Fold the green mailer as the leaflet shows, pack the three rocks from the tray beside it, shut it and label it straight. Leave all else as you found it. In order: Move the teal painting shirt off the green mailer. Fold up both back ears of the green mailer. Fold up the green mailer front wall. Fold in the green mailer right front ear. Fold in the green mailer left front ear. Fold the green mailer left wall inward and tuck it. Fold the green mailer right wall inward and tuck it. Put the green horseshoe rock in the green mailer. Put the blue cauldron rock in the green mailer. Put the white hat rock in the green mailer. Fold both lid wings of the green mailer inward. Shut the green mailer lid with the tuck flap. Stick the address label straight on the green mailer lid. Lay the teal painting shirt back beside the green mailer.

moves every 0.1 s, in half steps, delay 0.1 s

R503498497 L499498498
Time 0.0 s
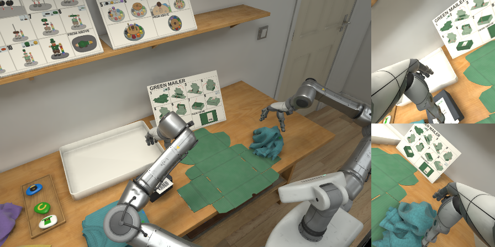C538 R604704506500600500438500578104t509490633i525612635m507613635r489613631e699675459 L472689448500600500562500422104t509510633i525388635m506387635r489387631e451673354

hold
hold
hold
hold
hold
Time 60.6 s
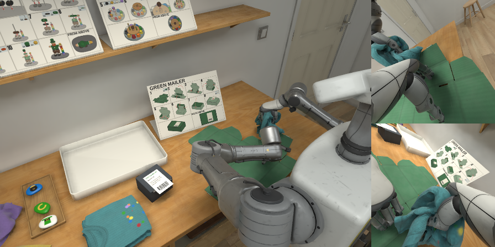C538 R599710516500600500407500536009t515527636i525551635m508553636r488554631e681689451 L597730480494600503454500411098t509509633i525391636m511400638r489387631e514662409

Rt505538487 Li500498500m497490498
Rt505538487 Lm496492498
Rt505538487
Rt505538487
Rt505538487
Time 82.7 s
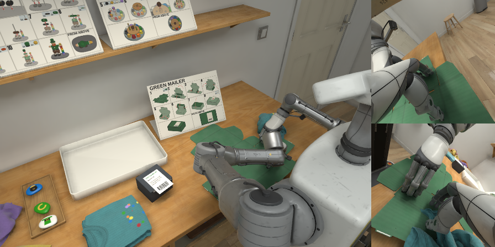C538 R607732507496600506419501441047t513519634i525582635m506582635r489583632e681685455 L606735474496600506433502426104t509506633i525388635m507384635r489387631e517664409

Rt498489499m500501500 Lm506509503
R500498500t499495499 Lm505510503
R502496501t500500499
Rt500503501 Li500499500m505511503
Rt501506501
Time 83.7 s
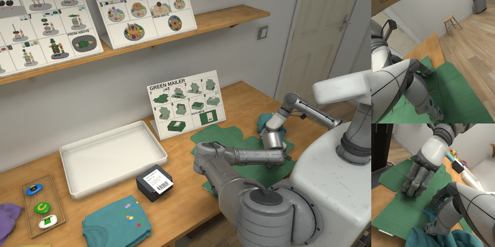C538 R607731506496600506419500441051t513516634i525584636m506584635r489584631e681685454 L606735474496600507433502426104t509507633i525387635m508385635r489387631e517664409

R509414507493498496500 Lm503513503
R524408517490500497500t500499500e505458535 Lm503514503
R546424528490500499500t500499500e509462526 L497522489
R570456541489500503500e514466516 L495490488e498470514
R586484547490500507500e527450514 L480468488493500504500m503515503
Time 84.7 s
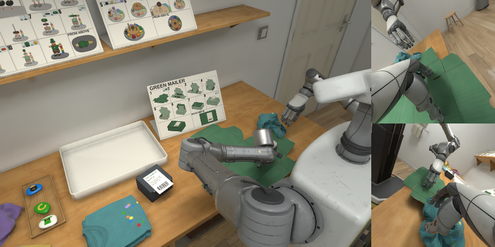C538 R638713523488599491420485441049t513518634i525584636m506584635r489584631e689665463 L591730470494600503436499423104t509510633i525387635m508392637r489387631e504658408

R563564497490500514500e486502513 L448530491499494502500
R533538493496500507500 L473528494
R508510494499500502500 L493522496
L499520496
L497522495
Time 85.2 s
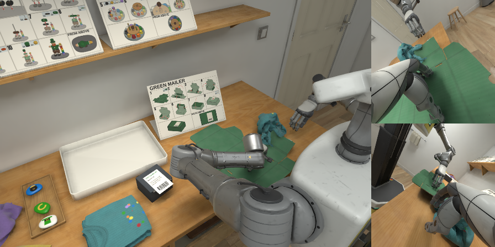C538 R648722523478596485422474443049t513518634i525584636m506584635r489584631e689664465 L582735470494600504438499421104t509510633i525387635m506387634r489387631e496661403

Li500501500m500500502
L499518498
Lm500501503
hold
hold
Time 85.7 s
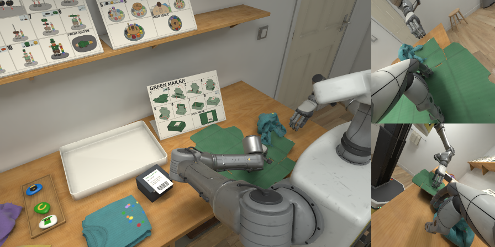C538 R648722523479597485422474443049t513518634i525584636m506584635r489584631e688664465 L582735470495600506438502421104t509511633i525387635m506388634r489387631e496663401

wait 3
R498498499t500501500i500502500
Rt503517501i501512500m500510502r500503501
Rt508547494i503542491m500530503r499518501
Rt514570478i503555480m499556493r496542495 Lm501499502
Rt514567467i503553471m498565477r494558482 Lt500498500
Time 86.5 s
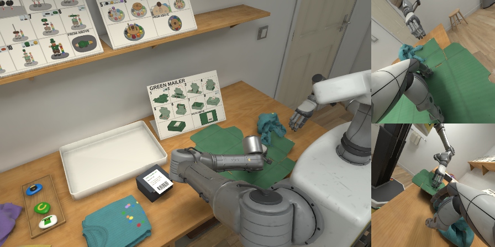C538 R648722523479597485422474443046t516536635i526601635m506596638r489590632e688664465 L582735470495600507438502421104t509511633i525388635m506388635r489387631e496663401

Rt510545470i501525483m498547474r494545480 Lm501499503
Rt505519484i500510491r496523485
Ri500503497r498507494
Rt500499500i501497503m500485512r500496503
Rt499493502i502486512m500424523r503454519
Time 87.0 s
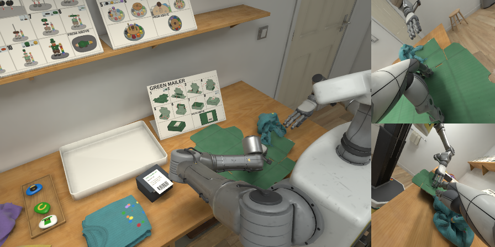C538 R648722523479597485422474443037t530604602i528651609m504663612r481650612e688664465 L582735470496600507438503421104t509509633i525388635m507388636r489387631e496663401

Rt498488502i503478517m501386487r506403499 Lm500498501
Rt498486499i502477515m501407445r507403456 Lt500498500
Rt498489500m501458437r505443434
Rt499492500i500491505r502485457 Lt500498500
Rt500497498i500494503r500499486 Lt501496501m500498501
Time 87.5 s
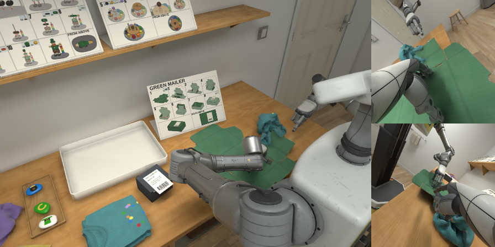C538 R648722523479597485422474443000t528590601i531625628m505543580r489540582e688664465 L582735470496600507438503421104t509509632i525388635m507388636r489387631e496664401

Rt500497500m500500496r500501494
Rt500499500 Lm500498501
Rt500498502
hold
R501514496
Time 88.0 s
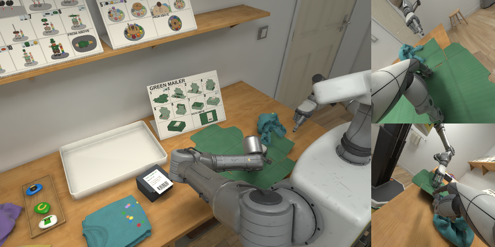C538 R648722523479597485422474443000t527586601i531619631m505543571r489541563e688664465 L582735469495600507438502421104t509508633i525388635m507387635r489387631e496663401

R501542488498502501500
R495560480 Lt500498500
R490564476499502502500
R477554471500502500500 Lm500498501
R465542463
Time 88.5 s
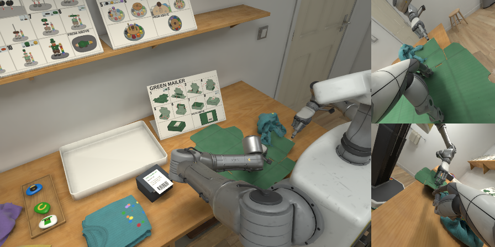C538 R647733520478596484422473444000t527586602i531619631m505543571r489541563e686670463 L582735469495600506438502421104t509508633i525388635m507387635r489387631e496663401

R456526458
R450516457502500499500
R455508462503500497500e517510478
R463504469503500497500e513504483
R475500478
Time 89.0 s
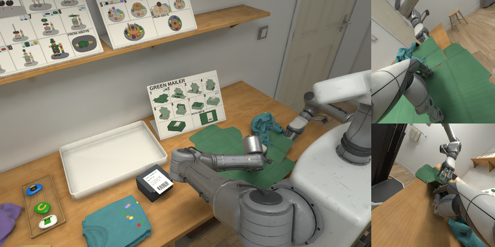C538 R636740510480597485421475444000t527585602i531619631m505543571r489541563e690676456 L582735469495600506438502421104t509507632i525388635m506387635r489387631e496663401

hold
R497500497
hold
hold
R500498500
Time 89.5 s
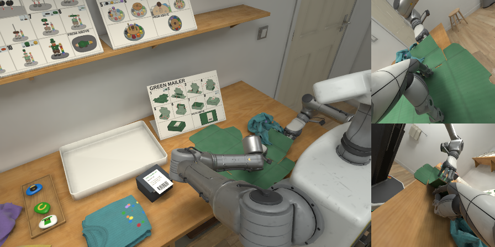C538 R632741507480597486421476444000t527585602i531619631m505543571r489541563e691676454 L582735470495600506438502421104t509508632i525388635m506387635r489387631e496663401

hold
Ri499500500 Lm501499502
R487500494496500507500
R472500488489498516500
R466502486483498522500
R472502488482500526500
R479500488483500524500i500501500
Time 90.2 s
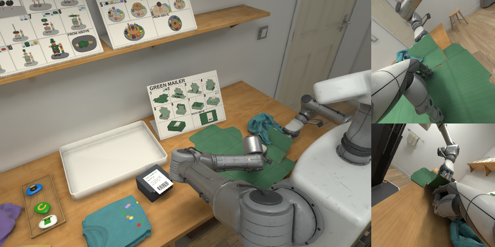C538 R628741506473594481423467445000t527585602i531618631m505543571r489541563e687679455 L582735470495600507438502421104t509508632i525388635m506387635r489387631e496663401

R480496488484500520500 Lt500498501
R486496492490500514500i501503499
R493496496
R497498497
Ri500504498
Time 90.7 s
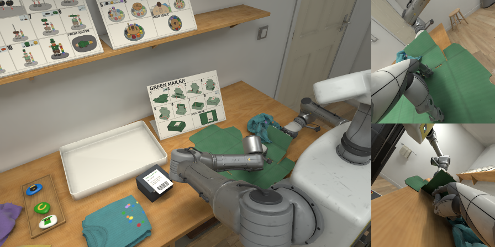C538 R623740503457585469431447450000t527585602i531617632m505543571r489541563e682683456 L582735470495600506438502421104t509508633i525388635m506387635r489387631e496663401

hold
Ri500505498
Lm501498501
hold
R495500503
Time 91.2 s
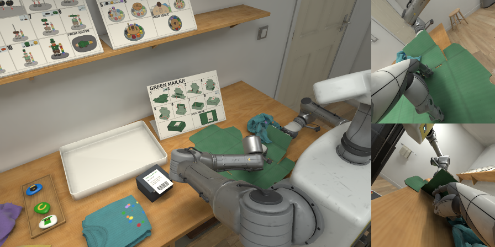C538 R623740503457585469431447450000t527585602i531619631m505543571r489541563e682683456 L582735470495600506438502421103t509507633i525388635m506387635r489387631e496663401

R488500511
R485498516
R482498518i499502499
R485498515
L499520496
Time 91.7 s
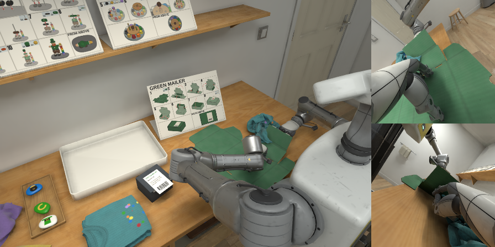C538 R620740506457585469431447450000t527585602i532619631m505543571r489541563e678683459 L582735470495600506438502421103t509507633i525388635m506387635r489387631e496663401

hold
hold
hold
hold
R496500505 L499524496
R491500508 L499528496
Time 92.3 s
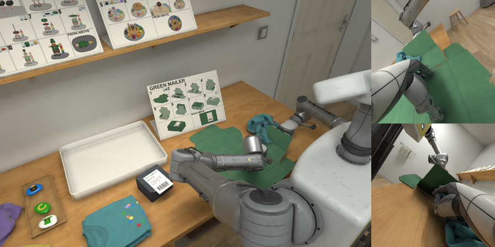C538 R619740507457585470431447450000t527585602i531619631m505543571r489541563e677683460 L582735470495600506438502421103t509507633i525388635m506387635r489387631e496663401

R488498511
R488498511
R488500511i500502499
R488500511
R488498511
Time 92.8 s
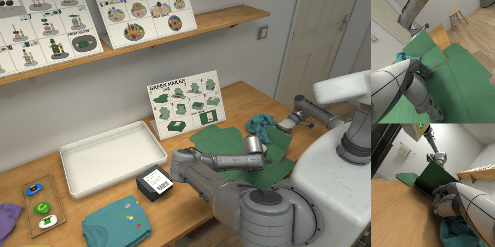C538 R617740510457585469431447450000t527585602i532619631m505543571r489541563e673683462 L582735470495600507438502421104t509508633i525388635m506388635r489387631e496663401

R488498511i499502499 Lm502498502
R488498511
R490500512i498502499
R493500509 Lm502497502
hold
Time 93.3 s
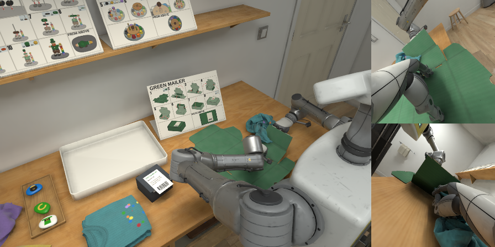C538 R615740513457585469431447450000t527585602i532618631m505543571r489541563e669682465 L582735470495600507438502421104t509508633i525388635m506388635r489387631e496663401

Ri498503499
Ri497503499
hold
hold
hold
R522500496504502493500i498502500
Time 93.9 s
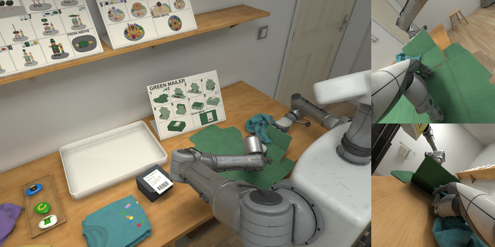C538 R614740513457585470431447450000t527585602i531619631m505543571r489541563e668682466 L582735470495600507438502421104t509508633i525388635m506388635r489387631e496663401

R544502492508502486500i499502500
R556500487511500482500
R556494487511500482500i501501500e559480477 Lm502496501
R553490488513500483500i501499500e560474478
R553486490513500483500i502498500 L497522495
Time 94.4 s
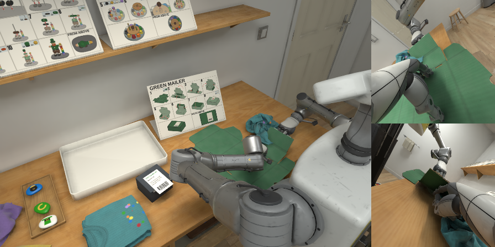C538 R625740511467591476426460447000t527585602i529621631m505543571r489541563e680679461 L582735470495600507439502421104t509508633i525388635m507388635r489387631e496663401

R546476499511500482500 L499498498
R540468507511500484500 L508476502493502504500
R523476507507500490500 L533476524t500502500m501498501
L552488538t499504500m499503500
L544512529m498503499e559496527
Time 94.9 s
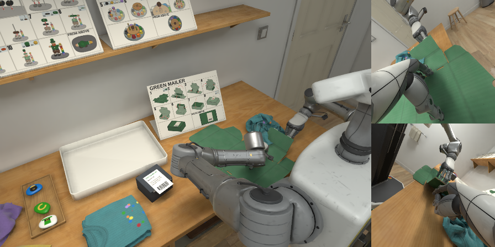C538 R636735512480597486421476444000t527585602i531619631m505543571r489541563e691672457 L585732472494600504438499422104t509507633i525388635m508384636r489387631e499660405

L520524512m498503499
R497498495 L502528501
R495494495 L497530497
R488476490504500495500 L497528497m500498501
R482458484507500490500 Lm500498502
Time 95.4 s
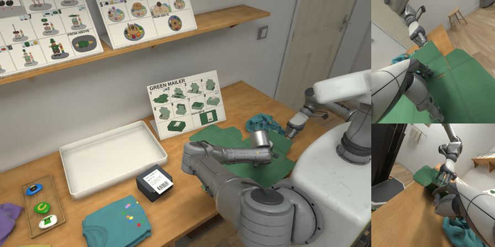C538 R636735512481597486421476443000t527585602i531618631m505543571r489541563e691672457 L591735476494600505438500422104t509510633i525388635m506389634r489387631e506661407

R473458478507500491500i500501500 Lm500497502
R466466472
R465480471
R466490474i500505498 Lm500495503
R468498474i500506498
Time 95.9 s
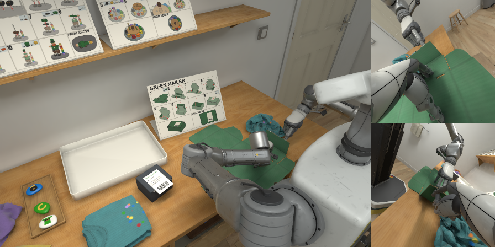C538 R630726506487599491420484443000t527585602i531613633m505543571r489541563e697668455 L591735476496600507438503422104t509511633i525388635m506390634r489387631e506663406

R471502477 Lm500494503
R482502484i500509498 Li500501500m500493502
Ri500510497 Lt500498500i500499500
Ri501511497 Li500499500m500492501
R498502499i501510496
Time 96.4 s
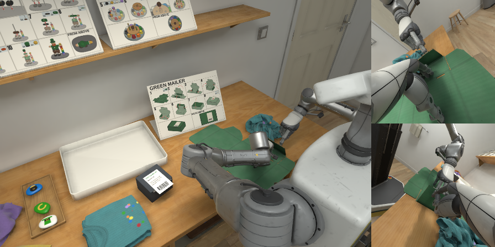C538 R624726501486599490420483443000t527585602i530612634m505543571r489541563e697670453 L591735476496600507438503422104t509511633i525388635m506390635r489387631e506663406

Ri501510496
Ri501510496
Ri501511495
Ri502511495 L497524497491500502500t500498500
R496502499i502511495 L493526496492500491500t500497501
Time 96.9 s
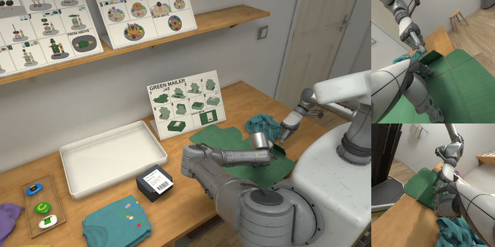C538 R624726502486598490420483443000t527585602i530617632m505543571r489541563e697670453 L591735476496600508438503422104t509510632i525388635m506386635r489387631e506663406

R495502496i502510495 L490526497494496486500t501496501
R493502496 L485526500499484487500t501494502
R491502493i501506497 L481524501507470490500t501494501m500495500
R491504493i501505497 L476524506508454494500
R490506491i500504498 L471526506508444494500
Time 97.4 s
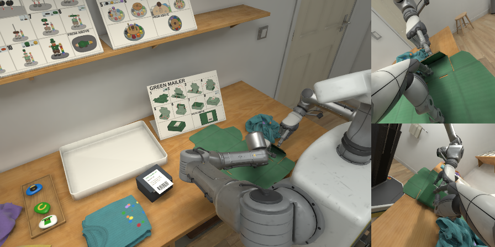C538 R623726501486598489420482443000t527585602i532626628m505543571r489541563e696670453 L589735478503600506446507416104t509512632i525388635m507382636r489387631e504668403

R490508491i500502499 L471526506508440494500m500504499e530584452
R491510489i500499501 L472526504510440495500m500505499e533574457
R489512488i499497502 L474526503512442495500e530556469
R487516488i499496502 L479526500512454495500e520534483
R487520488 L490524499514472496500e511524484
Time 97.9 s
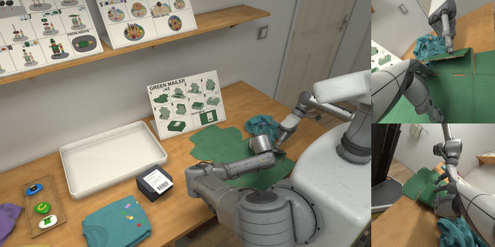C538 R621728499486598489420482443000t527585602i532627627m505543571r489541563e696672453 L582735480499600505491505401104t509509632i525388635m507387635r489387631e510679398

R487522488i499496502
R488524490i499496502
R490526491502500499500i499496502
R492526491i499496502
R493522494
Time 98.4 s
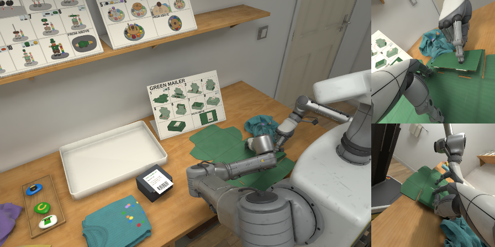C538 R618733496485598489420482442000t527585602i531619631m505543571r489541563e694675451 L580735480499600505501505400104t509510632i525388635m507387635r489387631e511679398

R497514497
hold
Ri499502499
hold
Ri499503499
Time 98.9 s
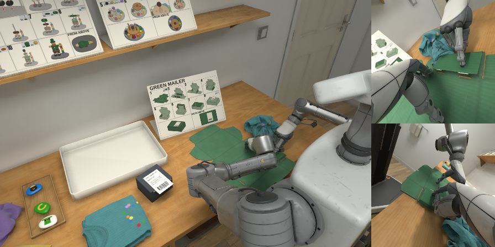C538 R617736496485598489420481442000t527585602i531615632m505543571r489541563e693677451 L580735480499600505501505400104t509510632i525388635m507387635r489387631e511679398

Ri499504499
hold
Ri500503499 L504522495520496497500
Ri500503499 L505514491534500497500
L512510487540514497500
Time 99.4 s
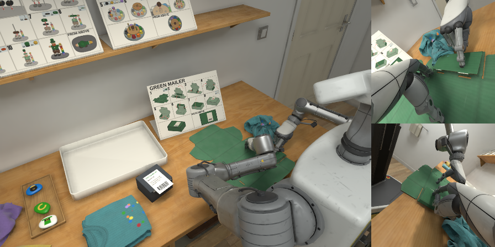C538 R617736496485598489420481442000t527585602i531618631m505543571r489541563e693677451 L581735481499600507500507400104t509511632i525388635m507387635r489387631e510679398

L523514484535540495500e463518469
L529522485524558495500e456492485
Ri500502499 L529526485514562494500e461478497
R500506500 L524530488507554496500e476478504
L517532492503542497500e491482508
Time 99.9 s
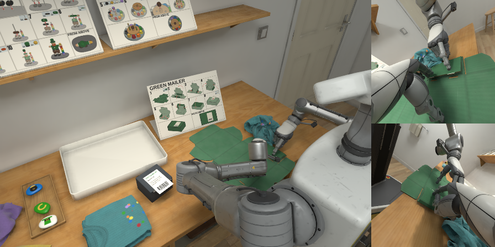C538 R617736496485598489420482443000t527585602i531619631m505543571r489541563e693677451 L587732478507598520463521409104t509509633i525388635m507387635r489387631e500671398

L512534495501526498500e503494505
L504534499501512498500
R493484496 L500532500503504497500
R484440491503506497500i500498501
R491404502503516497500i500498501 Lm500501500
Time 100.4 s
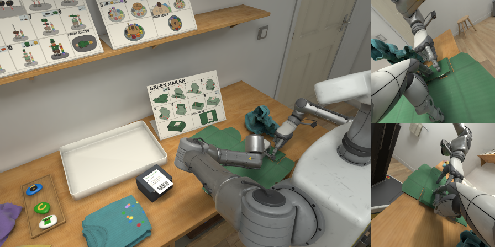C538 R617735495486598489420482442000t527586601i531621630m505543570r489541563e694677451 L590734476505599510444511418104t509508633i525388635m507387635r489387631e502656407

R515400529502528494500 L496526499
R538408555502538492500
R547414568502544492500
R537422573502548492500e528442504
R509436577502552492500
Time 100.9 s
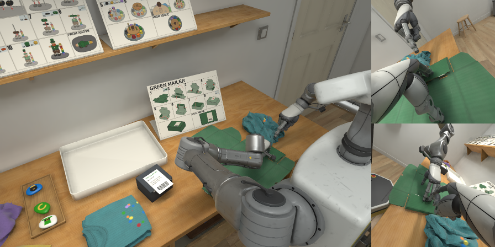C538 R622711505489599495407488465000t527585602i531619631m505543570r489541563e703663451 L590734477505599509444511418104t509509633i525388635m507387635r489387631e502656407

R473454580503556490500 Lm499501501
R438474580501560490500
R415488578501560490500
R405494577503558490500
R422494563504548493500 Lm500501500
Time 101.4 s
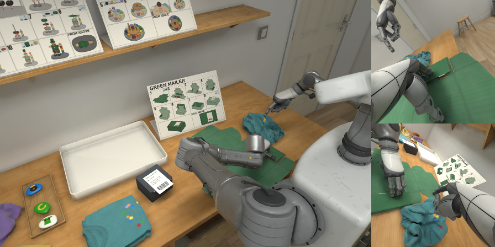C538 R613701525497600498401498515000t527585602i531619631m505543570r489541563e698656460 L590734477505599509444511418104t509509633i525388635m506387636r489387631e502656407

R455496533505526497500
R487500509504508501500
hold
R501500498
hold
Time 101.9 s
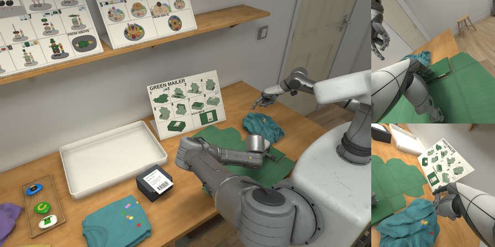C538 R604700534500600500407500537000t527585602i531619631m505543570r489541563e690659466 L590734477505599509444511418104t509509633i525388635m506387635r489387631e502656407

hold
R496502499 Lm500502500
hold
hold
hold
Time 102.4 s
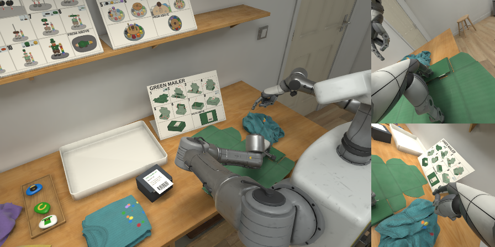C538 R603700534500600500407500536000t527585602i531619631m505543570r489541563e690659466 L590734477505599509444511418104t509509633i525388635m506387635r489387631e502656407

R500500500
Rt498493508i500503498m500500503r500500501
Rt492468529i498511492m500507523r500500515
Rt483417533i496517487m500535546r498518545 Lm500501500
Rt482395511i495516487m501578544r497562555
Rt487416490i496513489m501585519r496600527
Rt494450478i498507493m501560497r501582500
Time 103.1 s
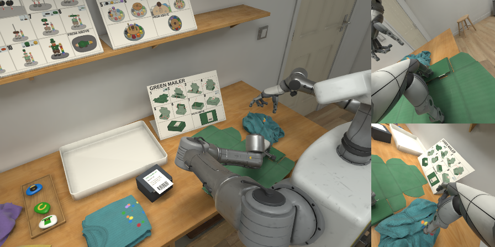C538 R603700534500600500407500536104t509494634i526637617m506597623r486577620e690659466 L590734477505599509444511418104t509509633i525388635m506387635r489387631e502656407

Ri499504496r503542487
Rm500512494r503512492
Rt500496495
hold
Rt500499499
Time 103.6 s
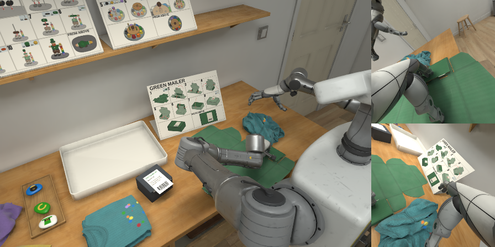C538 R603700534500600500407500536104t506462615i525642612m506643612r489643608e690659466 L590734477505599509444511418104t509509633i525388635m506387635r489387631e502656407

R498502499500496500500
R500520500500474500500 Lm500501501
R502540501500448500500
R504548501500436500500
R502550501498434499500
R502552501500434500500
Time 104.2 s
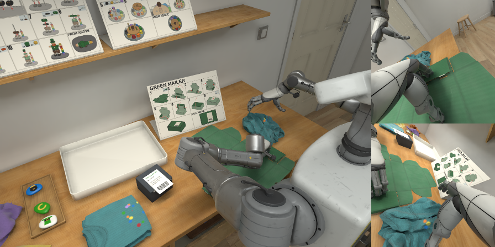C538 R604707534500600500400500506104t506461614i525642612m506643612r489643608e685660469 L590734477505599509444511418104t509509633i525388635m506388636r489387631e502656407

R502558501501434498500
R502572499501444498500
R502584501501460498500
R502582501501478498500
R500568500 Lm500500499
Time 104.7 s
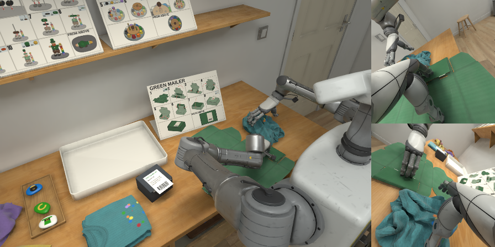C538 R604725534499600500411500455104t506461614i525642612m506643612r489643608e670666475 L590734477505599509444511418104t509509633i525388635m506388636r489387631e502656407

R501550498
R501538498
R500520500
R498508499500500500500
hold
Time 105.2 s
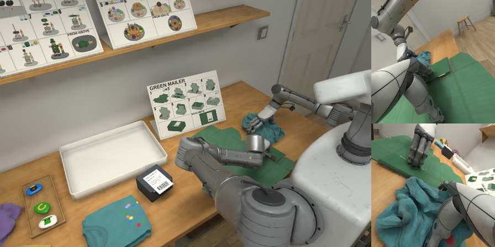C538 R605738534500600500412500452104t506461614i525642612m506643612r489643608e665671475 L590734477505599509444511418104t509509633i525388635m506387635r489387631e502656407

Lm500500501
hold
hold
hold
R501498498
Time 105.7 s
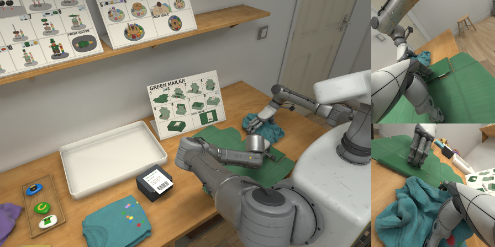C538 R605738534500600500412500452104t506461614i525642612m506643612r489643608e665671475 L590734477505599509444511418104t509509633i525388635m506387635r489387631e502656407

hold
R500500500
hold
hold
R500498500t500501500i500498502m500498502r500499502
R501496498t500503502i500495505m500495505r500495505
